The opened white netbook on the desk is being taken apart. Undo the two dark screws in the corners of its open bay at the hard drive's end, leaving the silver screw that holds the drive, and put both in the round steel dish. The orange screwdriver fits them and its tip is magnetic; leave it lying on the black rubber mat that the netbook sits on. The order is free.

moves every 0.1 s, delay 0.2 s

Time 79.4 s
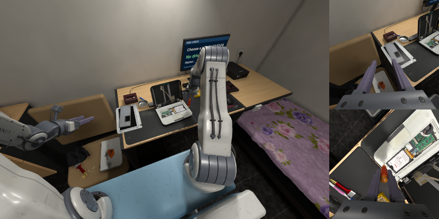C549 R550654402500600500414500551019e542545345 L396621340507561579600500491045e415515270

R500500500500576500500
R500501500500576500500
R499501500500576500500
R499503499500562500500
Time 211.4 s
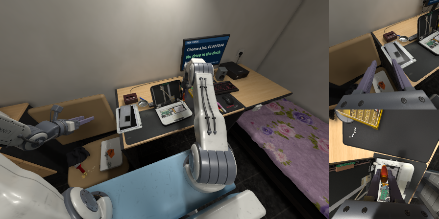C549 R542655420500600501555500416019e538563352 L396621340507561579600500491045e415515270

R501495501500471500500
R501494501500508500500
R500494501500539500500
R500497501500561500500
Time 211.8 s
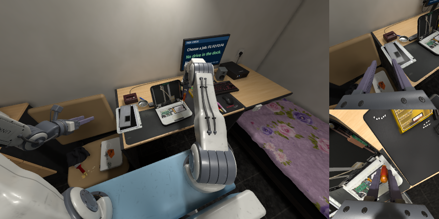C549 R542655420500600500594500465019e538563352 L396621340507561579600500491045e415515270

R499500501500571500500
R500501501500574500500
R500501500500575500500
R500501500500576500500
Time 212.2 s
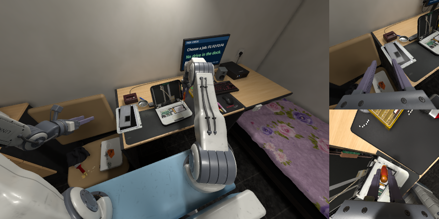C549 R542653421500600500558500419019e538563352 L396621340507561579600500491045e415515270

R500501500500576500500
R500501501500576500500
R500501501500576500500
R500500500500576500500
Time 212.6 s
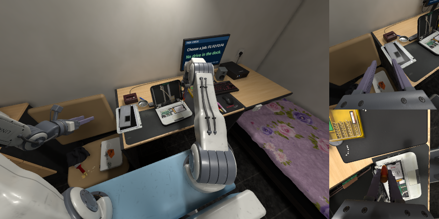C549 R542654421500600500481500402019e538563352 L396621340507561579600500491045e415515270

R501500500500576500500
R501499500500576500500
R501499500500577500500
R501500500500577500500
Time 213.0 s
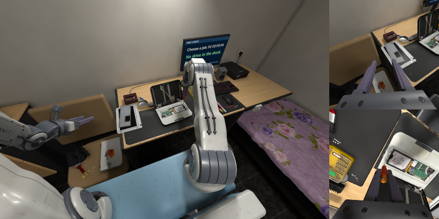C549 R542654421500600500416500446019e538563352 L396621340507561579600500491045e415515270

R501500500500577500500
R500500500500576500500
R500500500500576500500
R500500499500576500500
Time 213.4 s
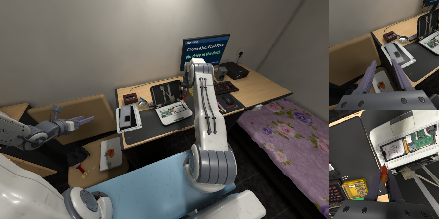C549 R543654421500600500403500525019e539564352 L396621340507561579600500491045e415515270

R500500499500576500500
R500500499500576500500
R500500500500576500500
R500500500500576500500
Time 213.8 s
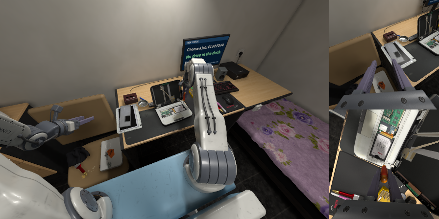C549 R543654421500600500451500587019e539564352 L396621340507561579600500491045e415515270

R500501499500573500500
R500504498500554500500
R500506498500532500500
R500506498
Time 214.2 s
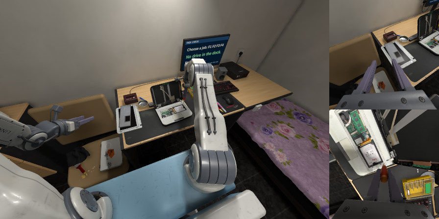C549 R543654420500600500528500596019e539564352 L396621340507561579600500491045e415515270

hold
hold
hold
hold
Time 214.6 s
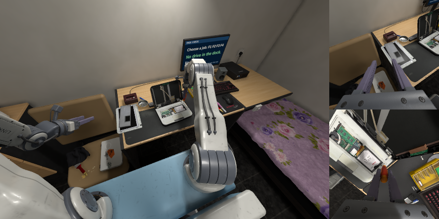C549 R543655420500600500546500589019e539564353 L396621340507561579600500491045e415515270

hold
hold
R500504499
R500500500
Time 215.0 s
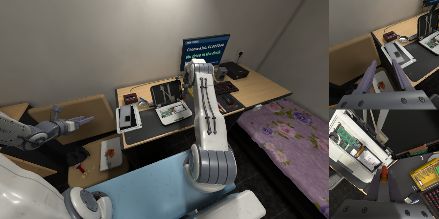C549 R543655420500600500546500589019e539563352 L396621340507561579600500491045e415515270

R500497501500503499500
R500496501500520499500
R500497500500541499500
R499498500500558500500
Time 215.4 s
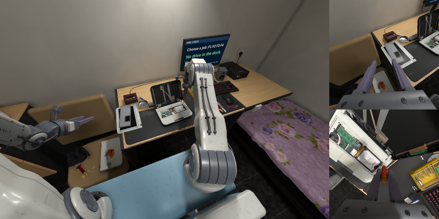C549 R543655420500600500547500588019e539564352 L396621340507561579600500491045e415515270

R499500500500563500500
R499501500500549500500
R500502500
R500504499500513500500
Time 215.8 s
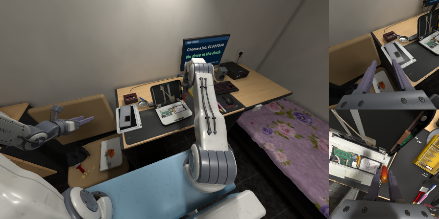C549 R543654420500600500583500556019e538563352 L396621340507561579600500491045e415515270

R500506498
hold
R500505498
hold
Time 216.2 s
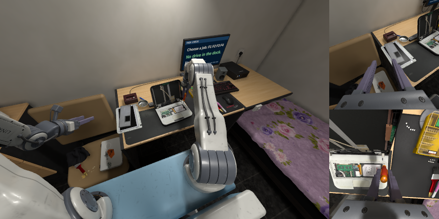C549 R542655420500600500594500533019e538564352 L396621340507561579600500491045e415515270

hold
R500500499
R500497500
hold
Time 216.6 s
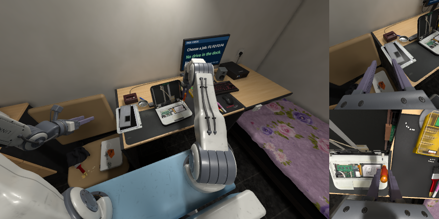C549 R542655420500600501595500532019e538563352 L396621340507561579600500491045e415515270

R500499500
R500503499
R500506499
R500506498
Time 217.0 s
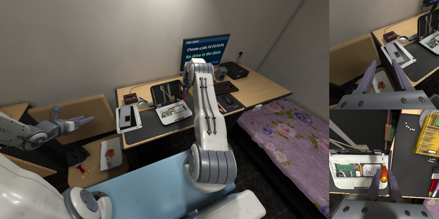C549 R542654420500600500595500532019e538563352 L396621340507561579600500491045e415515270

hold
hold
hold
hold
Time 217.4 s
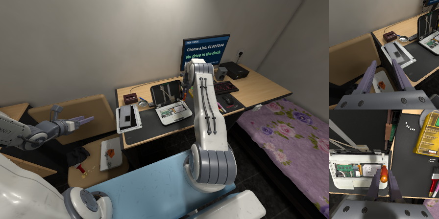C549 R542655420500600500595500532019e538563352 L396621340507561579600500491045e415515270

hold
R500505499500477500500
R500504499500455500500
R500504499499436500500
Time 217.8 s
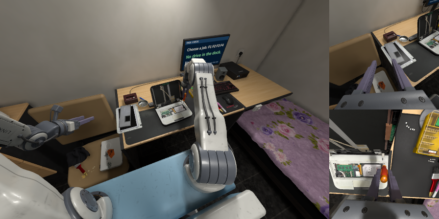C549 R543655420500600500594500533019e538563352 L396621340507561579600500491045e415515270

R500504499499428500500
R500504499499425500500
R500504499499424500500
R500504499499424500500
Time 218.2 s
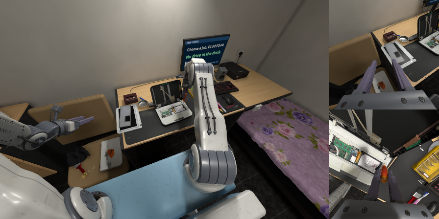C549 R543655420500600500557499582019e538563352 L396621340507561579600500491045e415515270

R500504499499424500500
R500504499499423500500
R500504499499423500500
R500504499499423500500
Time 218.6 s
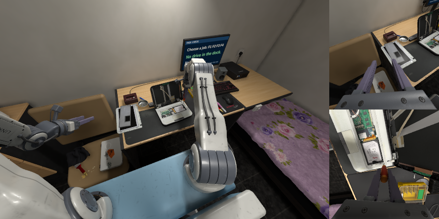C549 R543655420501600501471499596019e538563352 L396621340507561579600500491045e415515270

R500504499499424500500
R499504499499424500500
R499504499499424500500
R499504498499424500500
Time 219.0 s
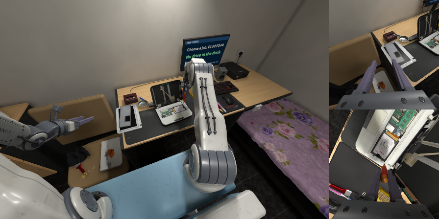C549 R543655421500600501411500545019e538563352 L396621340507561579600500491045e415515270

R499504498499423500500
R499504498499423500500
R500504498499423500500
R500504498499424500500
